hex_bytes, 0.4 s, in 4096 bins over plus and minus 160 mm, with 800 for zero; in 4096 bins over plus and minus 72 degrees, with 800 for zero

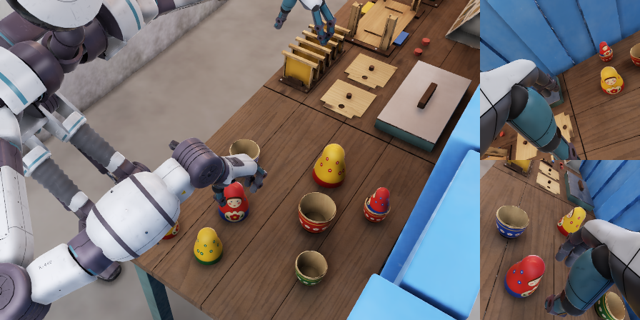R -4 984 718, 1 100 0, 81 -1 58, 67, tips 22 14 153, 34 101 154, 9 101 154. L 177 794 1145, 0 100 0, -88 0 48, 119, tips 21 13 152, 30 -130 154, 6 -130 154. Camera 1135, 0 77 64, 100 0 0

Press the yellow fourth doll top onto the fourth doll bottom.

A8240984B8047FD733714800800800800800800800800800800800800800800800000800800800800800800800800800
